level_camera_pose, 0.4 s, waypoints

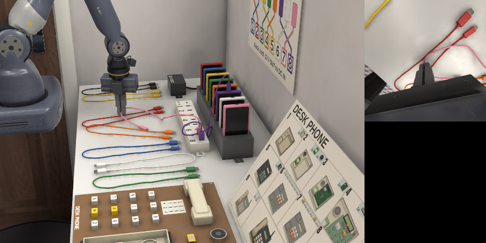R -203 706 1514, 0 100 0, 100 0 -10, 3. Base. Camera 1535, 0 44 90, 100 1 0
R449677628500600500600500490003 B500500500

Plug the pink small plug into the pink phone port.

R446679632500600500599500487022
